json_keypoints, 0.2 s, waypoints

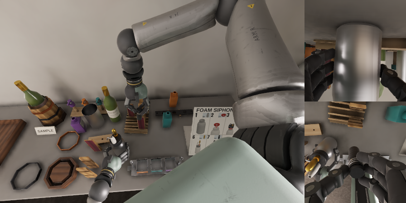R 466 -166 294, -13 4 -99, -33 -94 1, 21, tips 0 -18 144, 23 11 145, 0 21 147, -23 12 145. L 448 -19 66, 73 -55 -40, 61 79 1, 67, tips 0 45 145, 23 -39 146, 0 -39 146, -23 -37 146. Base. Head -30 50. Camera 121 -39 785, 55 -32 -77, -50 -87 0
{"right": {"points": [480.7, -170.6, 413.0, 472.3, -146.7, 294.0, 458.8, -185.1, 294.2], "thumb": [0.0, -18.0, 144.0], "index": [23.0, 11.2, 145.3], "middle": [0.0, 20.5, 147.3], "ring": [-23.0, 11.6, 145.3]}, "left": {"points": [360.6, 48.1, 113.9, 474.5, 16.0, 66.1, 421.8, -53.0, 65.6], "thumb": [0.0, 45.0, 145.0], "index": [23.0, -38.7, 146.4], "middle": [0.0, -39.5, 146.4], "ring": [-23.0, -37.2, 146.1]}, "base": [0.0, 0.0, 0.000], "head": [-0.524, 0.872]}

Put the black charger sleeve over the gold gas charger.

{"right": {"points": [468.4, -57.8, 444.0, 449.4, -50.2, 325.1, 455.7, -75.1, 325.2], "thumb": [0.0, -11.0, 141.5], "index": [23.0, 11.5, 145.0], "middle": [0.0, 9.1, 143.8], "ring": [-23.0, 11.9, 144.9]}, "left": {"points": [359.2, 47.8, 112.7, 469.1, 10.5, 65.3, 425.5, -47.4, 65.1], "thumb": [0.0, 13.8, 139.7], "index": [23.0, -21.2, 143.4], "middle": [0.0, -22.2, 144.1], "ring": [-23.0, -21.2, 142.5]}, "base": [0.1, 0.2, 0.001], "head": [-0.520, 0.871]}
